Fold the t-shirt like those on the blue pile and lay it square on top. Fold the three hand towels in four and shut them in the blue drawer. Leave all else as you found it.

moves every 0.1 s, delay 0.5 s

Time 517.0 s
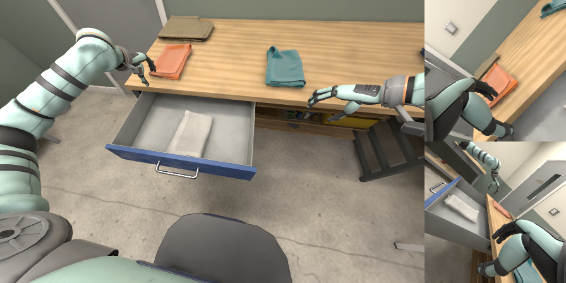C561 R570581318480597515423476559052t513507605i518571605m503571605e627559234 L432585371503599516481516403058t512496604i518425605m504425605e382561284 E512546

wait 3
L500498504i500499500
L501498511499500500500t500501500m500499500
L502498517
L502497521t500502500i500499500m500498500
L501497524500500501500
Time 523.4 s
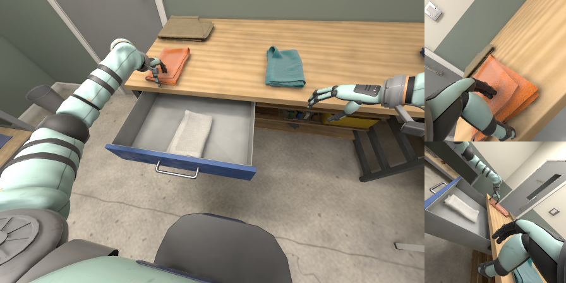C561 R570581318480597515423475559052t513507605i518571605m503571605e627559234 L433603393502599510481511402068t512500604i517420605m503419605e400569298 E512546

L498504490509500498500
L497505491512500497500
L498506492512500497500
L498506493512500497500
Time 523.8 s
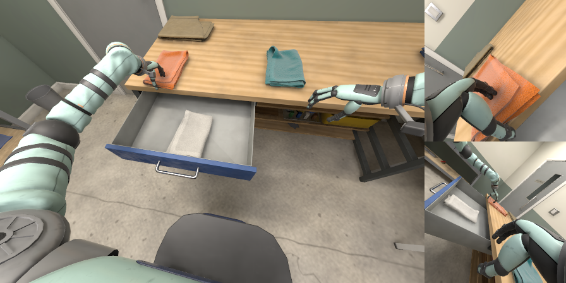C561 R570581318480597515423475559052t513507605i518571605m503571605e627559234 L432603387502599510481510402066t512500604i518421605m503420606e395570294 E512546

L499505494512500497500
L499505494512500498500
L499505495512500498500i500501501
L499503497508500498500
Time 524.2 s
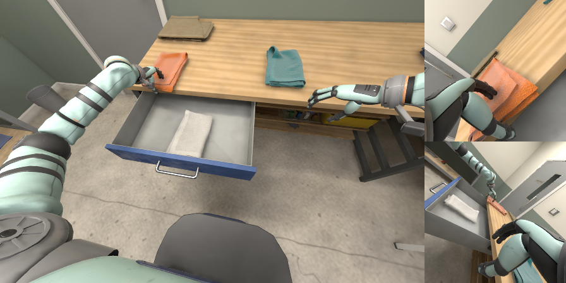C561 R570581318480597515423475559052t513507605i518571605m503571605e627559234 L431604384505597525481525405066t512500604i518421605m504421605e389573287 E512546

hold
hold
Li499502500
Lt500498500i499501499m500504499
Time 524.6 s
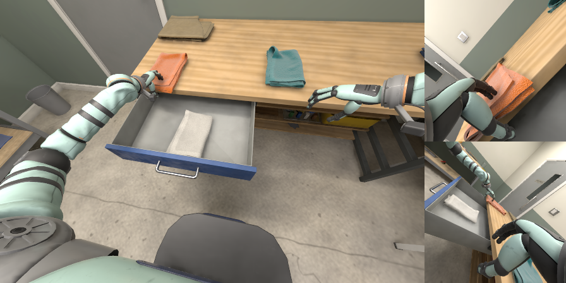C561 R570581318480597515423475559052t513507605i518571605m503571605e627559234 L431606382508590542482543412066t512500604i518421605m503421605e386580280 E512546

L499500498i500503499m500503499
L499500497t501494501i500501500m500502500
L499499496t501480499i500511501m500507500
L499498496t500495500i500507500m500506500
L499498497t500498499i500505500m500505500
L499499497t500502500i500504500m500505500
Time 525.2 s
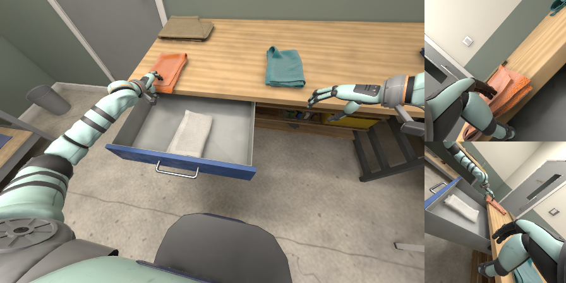C561 R570581318480597515423475559052t513507605i518571605m503571605e627559234 L431607382510588547483548414067t512500604i518421606m503421605e386584277 E512546

L499499496i500506500m500505500
L498499496t500496500i500506500
L498499497m500505500
L499498497t500496500i500508500m500507500
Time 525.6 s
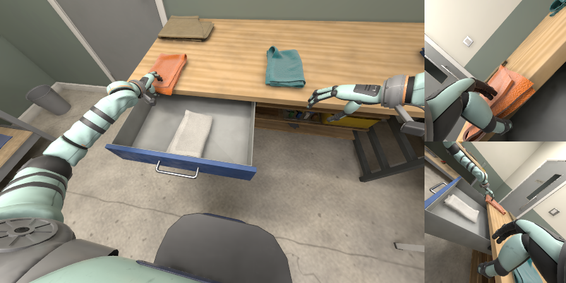C561 R570581318480597515423475559052t513507605i518571605m503571605e627559234 L431606381510588547483548414050t513487605i518425606m503424605e385584276 E512546

L499498496t500496500i500506500m500510500
Li500508500m500512500
L499499497t500497500i500505500m500507500
L499499496t500497500i500507500m500500499
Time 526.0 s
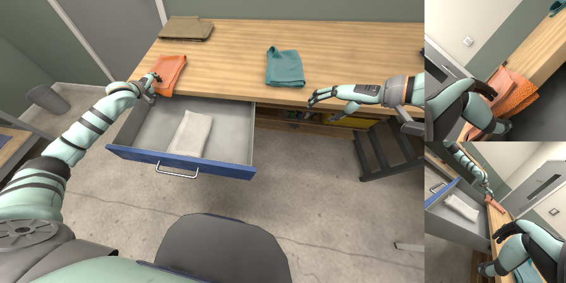C561 R570581318480597515423475559052t513507605i518571605m503571605e627559234 L430606380510588547483548414050t513489604i518427605m503427605e385584275 E512546

L499499496t500497500i500505500m500498499
L499499497t500494500i500508500m500499500
L499499497t500496500i500511500
L499499496t500494500i500508500
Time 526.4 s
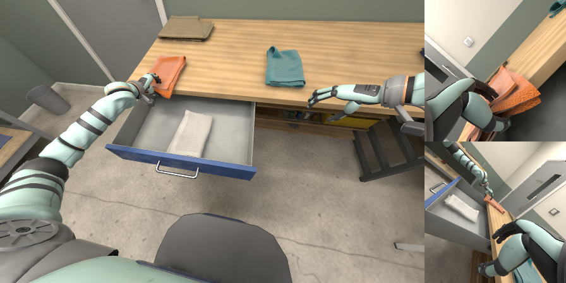C561 R570581318480597515423475559052t513507605i518571605m503571605e627559234 L430605379510588547483548414040t513485604i518432605m503433605e384583275 E512546

L499499496t500496500i500500499
L499499497t500494500m500499500
L499498497t500492500i500503499m500501500
L499498497t501485495i499517497m500507499
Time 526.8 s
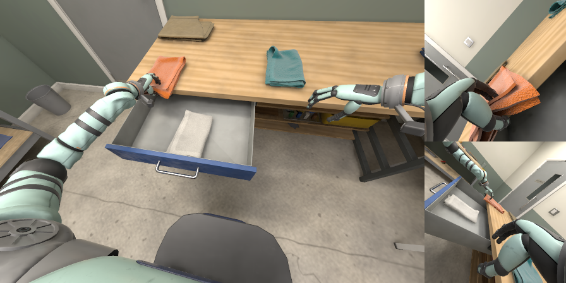C561 R570581318480597515423475559052t513507605i518571605m503571605e627559234 L430605378510588547483548414036t513482604i518435606m503432605e383583274 E512546

L499498497t503473488i499527493m500513497
L499498496t505467480i499532488m500516495
Lt504472483m500512496
Lt503475485i499525489
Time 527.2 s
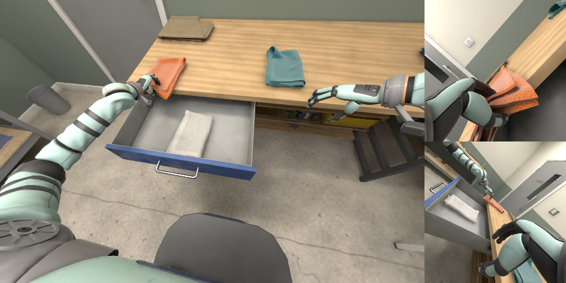C561 R570581318480597515423475559052t513507605i518571605m503571605e627559234 L430605377510588547483548414031t513477605i518435606m503432605e383583273 E512546

Lm501507498
Lt503475485i500526489m501508498
Lt503474484i498527488m500509498
hold
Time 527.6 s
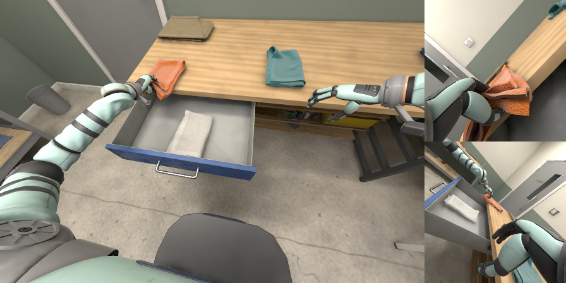C561 R570581318480597515423475559052t513507605i518571605m503571605e627559234 L430604376510588547483548414007t514464601i517446604m503442603e382583272 E512546

Lt504472483i499528487m500509497
Lm501509497
Lt503471482
L500496499m500510497
L499491498i498528486
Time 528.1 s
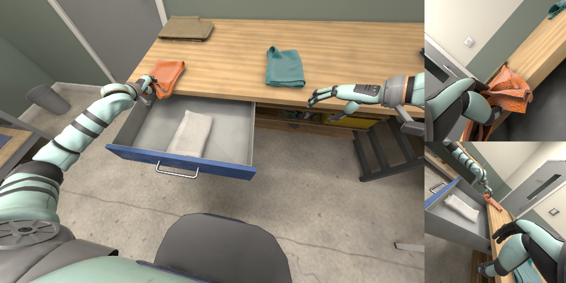C561 R570581318480597515423475559052t513507605i518571605m503571605e627559234 L430604376510588547483547414006t514464601i518447605m503445603e382583272 E512546

L499485496m500510496
L500480495t503470482i498529486
L499477494
L498475493
L498475492t503470481m500510496
L497475492t503469481i498530485
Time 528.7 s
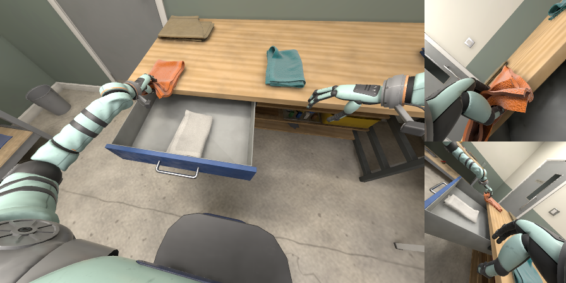C561 R570581318480597515423476559052t513507605i518571605m503571605e627559234 L429603375509588546483547414005t515464602i518447605m503446604e382582272 E512546

L497476491
L496476490m501511496
L496476489t504469480
L496476489
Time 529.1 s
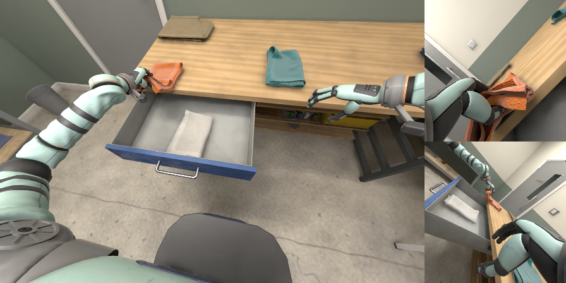C561 R570581318480597515423476559052t513507605i518571605m503571605e627559234 L429594373509588546483547414005t515464602i518447606m504446604e379577272 E512546

L496476490m500511495
L497476490
L497476491
L497475492
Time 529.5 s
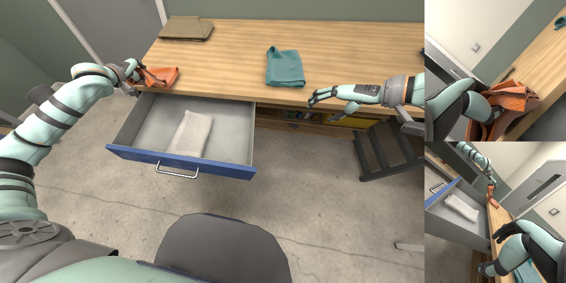C561 R570581318480597515423476559052t513507605i518571605m503571605e627559234 L428584370509588546483547414005t515464602i518447606m503446604e375570271 E512546

L497475494
L498477495
L499481495
L499485496
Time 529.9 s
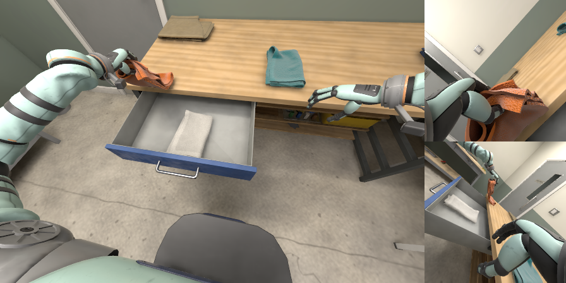C561 R570581318480597515423476559052t513507605i518571605m503571605e627559234 L426573365510588546483547414005t515464602i518447606m503446604e372562269 E512546

L499490497
hold
hold
hold
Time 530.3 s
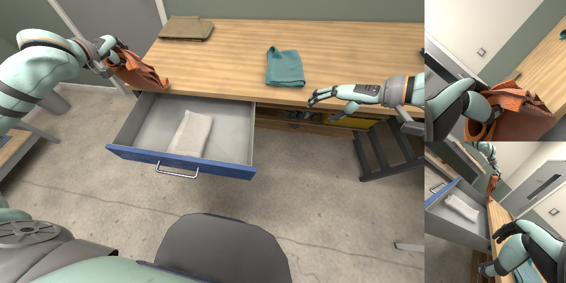C561 R570581318480597515423476559052t513507605i518571605m503571605e627559234 L425563363510588546483547414005t515464602i518447606m503446604e370554268 E512546

hold
hold
L500498499
hold
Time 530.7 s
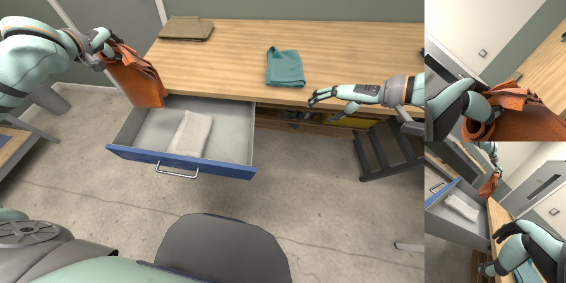C561 R570581318480597515423476559052t513507605i518571605m503571605e627559234 L425560362510588546483547414005t515464602i518447606m503446604e369551267 E512546

hold
hold
hold
hold
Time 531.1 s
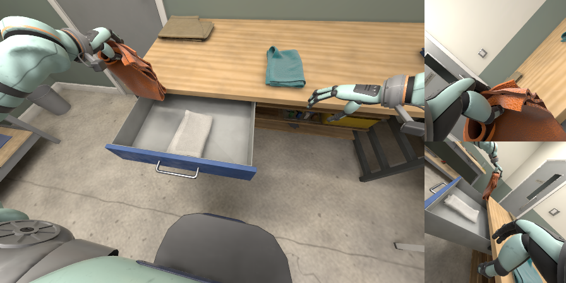C561 R570581318480597515423476559052t513507605i518571605m503571605e627559234 L425560362510588546483547414005t515464602i518447606m503446604e369551267 E512546

hold
hold
hold
hold
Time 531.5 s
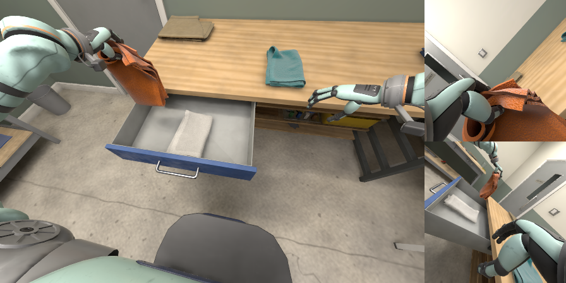C561 R570581318480597515423476559052t513507605i518571605m503571605e627559234 L425560362510588546483547414005t515464602i518447606m503446604e369551267 E512546

hold
hold
hold
hold
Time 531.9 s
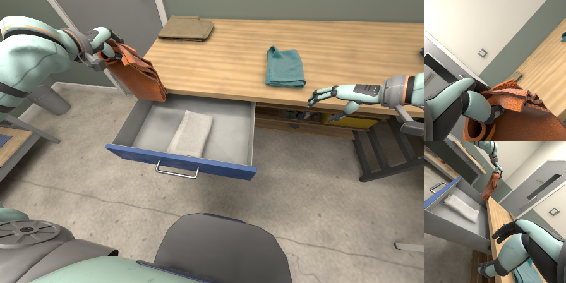C561 R570581318480597515423476559052t513507605i518571605m503571605e627559234 L425560362510588546483547414005t515464602i518447606m503446604e369551267 E512546

hold
hold
hold
hold
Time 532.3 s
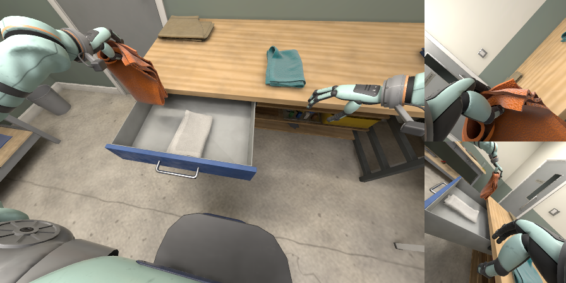C561 R570581318480597515423476559052t513507605i518571605m503571605e627559234 L425560362510588546483547414005t515464602i518447606m503446604e369552267 E512546

hold
hold
hold
hold
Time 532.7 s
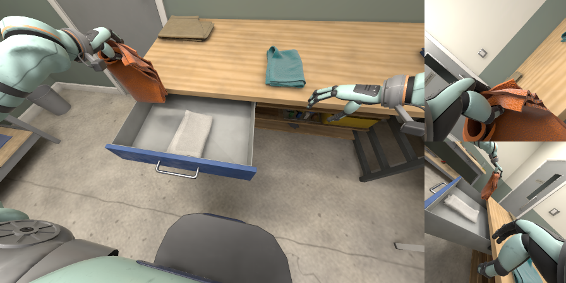C561 R570581318480597515423476559052t513507605i518571605m503571605e627559234 L425560362510588546483547414005t515464602i518447606m503446604e369551267 E512546

hold
hold
hold
hold
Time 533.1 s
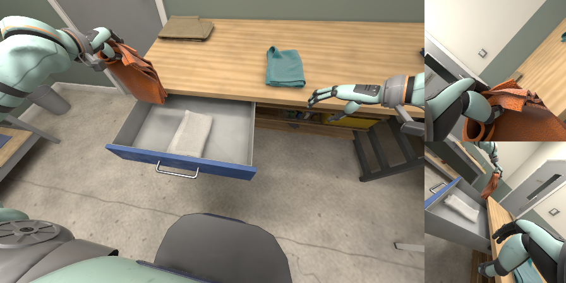C561 R570581318480597515423476559052t513507605i518571605m503571605e627559234 L425560362510588546483547414005t515464602i518447606m503446604e369551267 E512546

hold
hold
hold
hold
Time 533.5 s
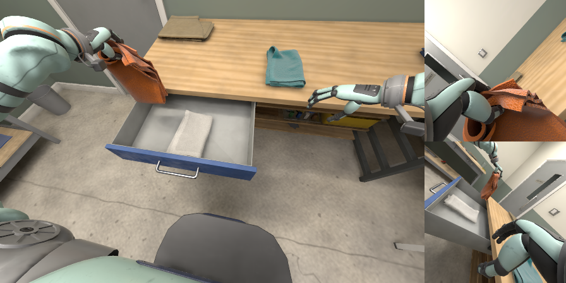C561 R570581318480597515423476559052t513507605i518571605m503571605e627559234 L425560362510588546483547414005t515464602i518447606m503446604e369551267 E512546

hold
hold
hold
hold
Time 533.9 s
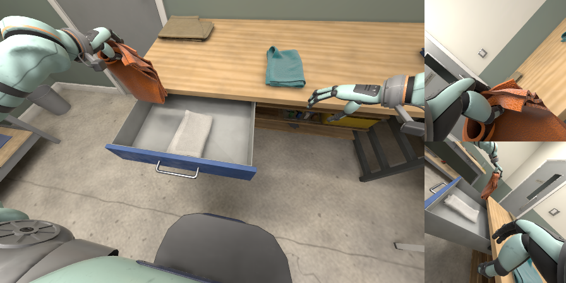C561 R570581318480597515423476559052t513507605i518571605m503571605e627559234 L425560362510588546483547414005t515464602i518447606m503446604e369551267 E512546

hold
hold
hold
hold
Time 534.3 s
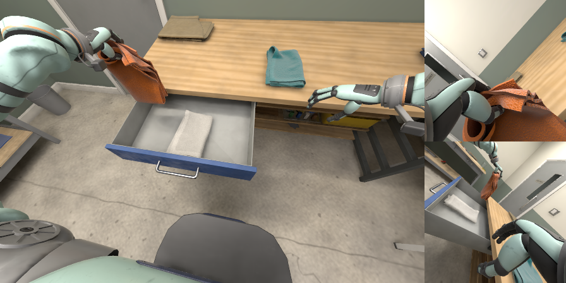C561 R570581318480597515423476559052t513507605i518571605m503571605e627559234 L425560362510588546483547414005t515464602i518447606m503446604e369551267 E512546

hold
hold
hold
hold
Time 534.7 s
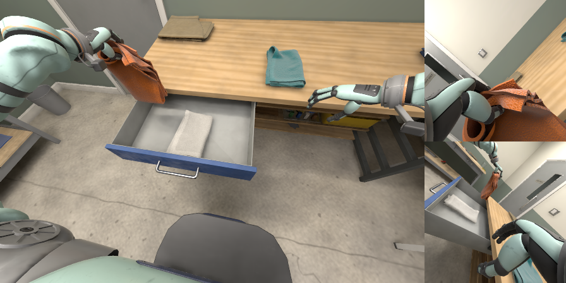C561 R570581318480597515423476559052t513507605i518571605m503571605e627559234 L425560362510588546483547414005t515464602i518447606m503446604e369551267 E512546

hold
hold
hold
hold
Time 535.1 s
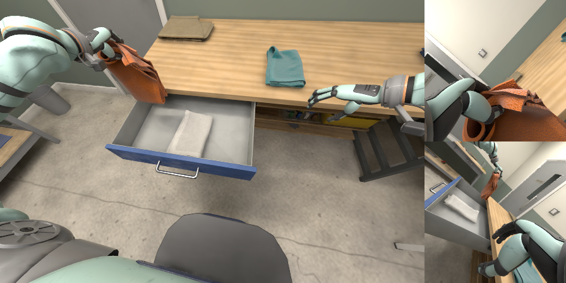C561 R570581318480597515423476559052t513507605i518571605m503571605e627559234 L425560362510588546483547414005t515464602i518447606m503446604e369551267 E512546

hold
hold
hold
hold
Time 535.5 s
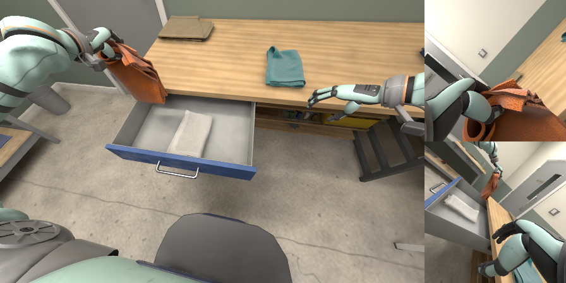C561 R570581318480597515423476559052t513507605i518571605m503571605e627559234 L425560362510588546483547414005t515464602i518447606m503446604e369551267 E512546

hold
hold
hold
hold
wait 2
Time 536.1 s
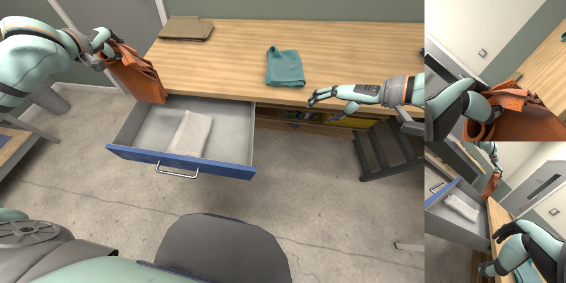C561 R570581318480597515423476559052t513507605i518571605m503571605e627559234 L425560362510588546483547414005t515464602i518447606m503446604e369551267 E512546

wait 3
L501503500501500501500
L501508501
L501511503
L502514504
L503518505
L502521506
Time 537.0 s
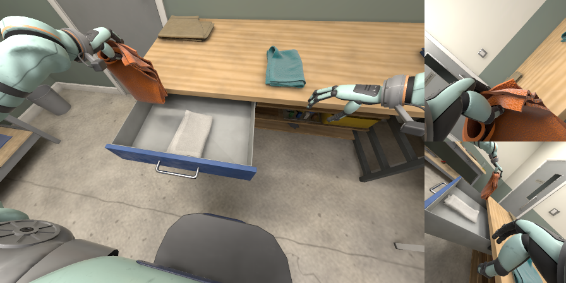C561 R570581318480597515423476559052t513507605i518571605m503571605e627559234 L425560363509588546483547414005t515464602i518447606m503446604e369552267 E512546

L502526507
L503530508501500500500
L502532509
L502532508
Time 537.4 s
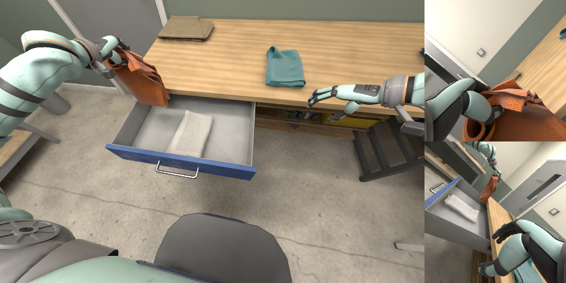C561 R570581318480597515423476559052t513507605i518571605m503571605e627559234 L426566365509588547482548414005t515464602i518447606m503446604e370556268 E512546

L501530504
L500526499499499500500
L498520492497499501500
L497514487495500501500
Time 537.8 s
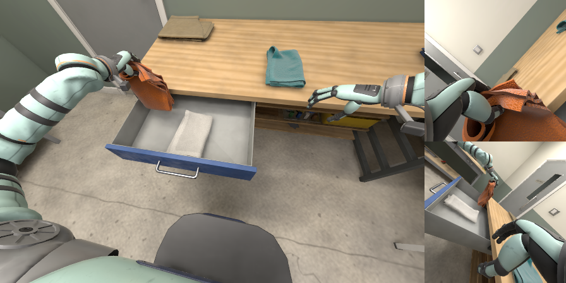C561 R570581318481597515423476559052t513507605i518571605m503571605e627559234 L427579369509588547482548414005t515464602i518447606m503446604e373565270 E512546

L497512483495500501500
L496511481495500501500i498531484
L496510482494500501500t504468479
L497511484493500501500
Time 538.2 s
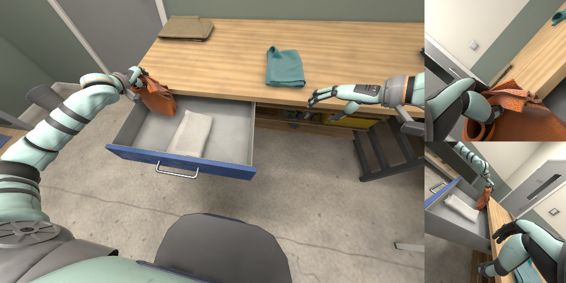C561 R570581318481597515423476559052t513507605i518571605m503571605e627559234 L427593370508588546483547413005t515464602i518447606m503446604e376575269 E512546

L497512485493500501500
L497512485494500501500
L497512486494500502500
L498512487494500502500
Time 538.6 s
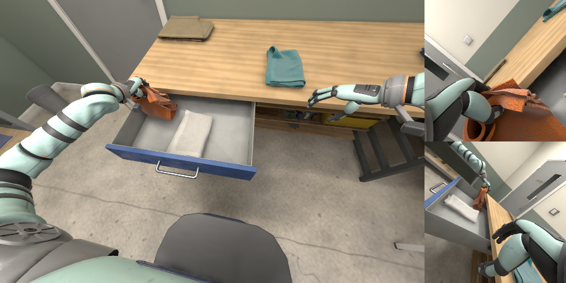C561 R570581318480597515423476559052t513507605i518571605m503571605e627559234 L425599363507592539482540410005t515465603i518447606m503447604e374574265 E512546

L498512487494500501500
L497512487493500501500
L497512488493500501500
L498512488493500501500
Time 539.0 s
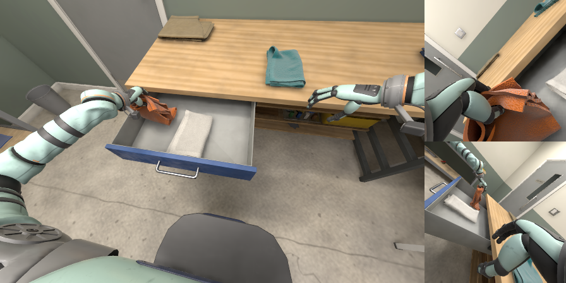C561 R570581318480597515423476559052t513507605i518571605m503571605e627559234 L424605356506595530482531407005t515465603i518448606m503447604e372572262 E512546

L498512487493500502500
L497512487493500502500
L497513487493500501500
L498513487494500501500
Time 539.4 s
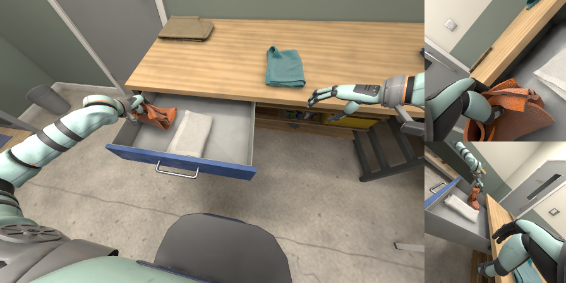C561 R570581318480597515423476559052t513507605i518571605m503571605e627559234 L423612350504598521481521404005t515465603i518448606m503447604e371571261 E512546

L498513487494500501500
L497514487494500501500t504466478
L497514488495500501500
L498513489496500501500m501510496
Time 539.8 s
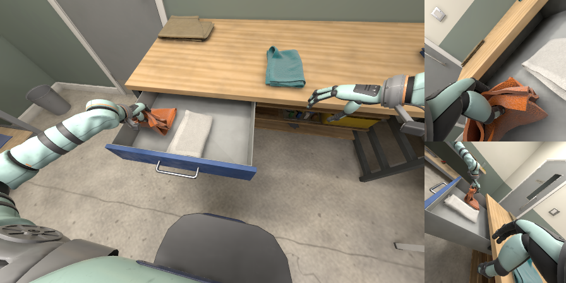C561 R570581318480597515423476559052t513507605i518571605m503571605e627559234 L422618345502599510481510402005t515466603i518448606m503447604e370570260 E512546

L498511490497500501500
L498509491497500501500
L499507492497500501500
L499505494498500500500
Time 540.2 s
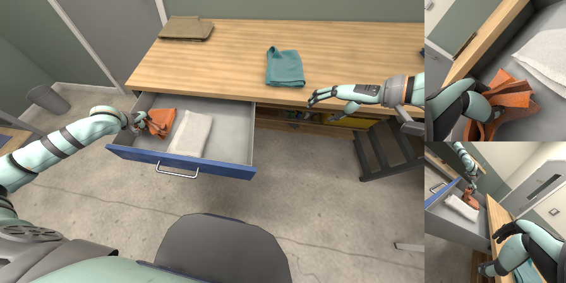C561 R570581318480597515423476559052t513507605i518571605m503571605e627559234 L421625339500600502481502402005t515466603i518449606m503448604e369570259 E512546

L500502497
hold
L500499499
hold
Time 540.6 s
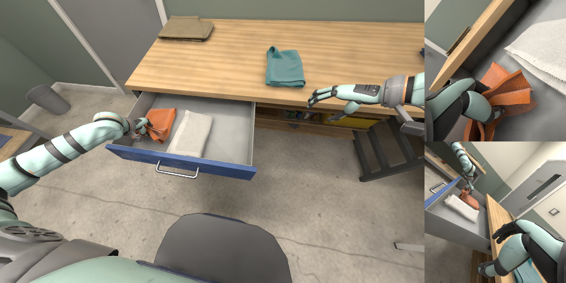C561 R570581318480597515423476559052t513507605i518571605m503571605e627559234 L420630335499600497481497402005t515466603i518449606m503448604e369571257 E512546

hold
hold
hold
hold
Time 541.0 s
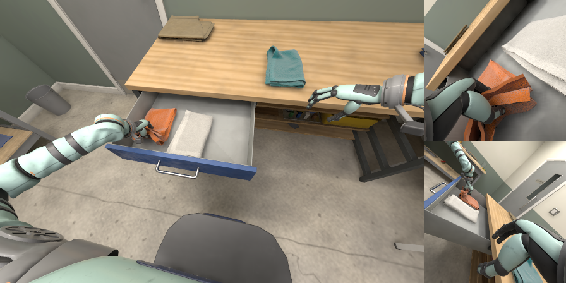C561 R570581318480597515423476559052t513507605i518571605m503571605e627559234 L420632334499600496481496402005t515466603i518449606m503448604e369572257 E512546

Lt503467479i498528486
L500498498t502474486i499522490m500507497
L500499497499500500500t499492497i499509497m500503500
Lt498508500i500497499m500497501
L500499498t498507501i501499500m501500502
L500499498499500501500t498512500i501493499m501494501
L500499498t499507501i501497500m501498501
L500499498t499512500i501492499m500492500
L499499497499500500500t500504500i500498500m500498500
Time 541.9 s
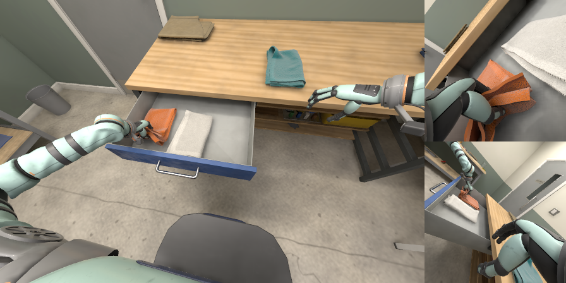C561 R570581318480597515423476559052t513507605i518571605m503571605e627559234 L420632334499600495481495402007t514468604i517449606m503447604e369571256 E512546

Lt500505500i500494500m500494500
L500499498t501499500i499498501m500498500
L500500498t501505500i500493500m500493499
L500500498499500500500t500501500i500498500m500498499
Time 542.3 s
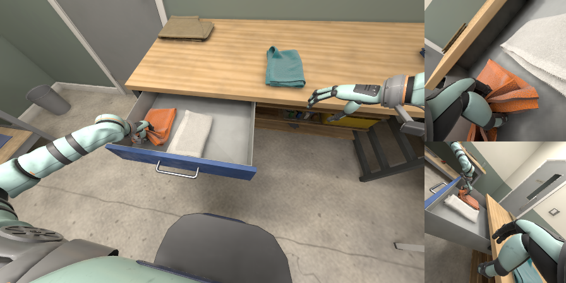C561 R570581318480597515423476559052t513507605i518571605m503571605e627559234 L420632333498600494481494402023t512479605i518443605m504443606e369571257 E512546

L500499498t500506500i500494500m500494500
Lt500508500i500492500m500492500
hold
hold
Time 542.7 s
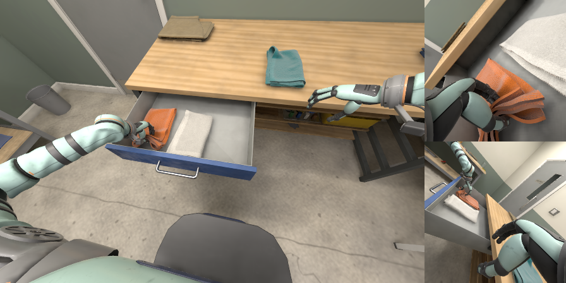C561 R570581318480597515423476559052t513507605i518571605m503571605e627559234 L420633332498600493481493402033t512484605i518438606m504438606e369571257 E512546

hold
hold
hold
L500499497499500500500
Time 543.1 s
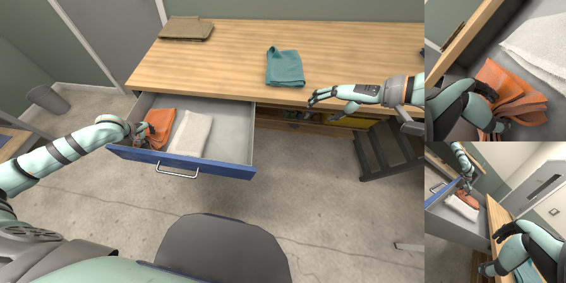C561 R570581318480597515423476559052t513507605i518571605m503571605e627559234 L420633332498600492481492402047t513490605i518431606m504431605e369571257 E512546

L500499495497500500500
L499499494496500501500
L499499493495500501500
L499498493494500501500
L499497492493500501500
L498495492493500502500
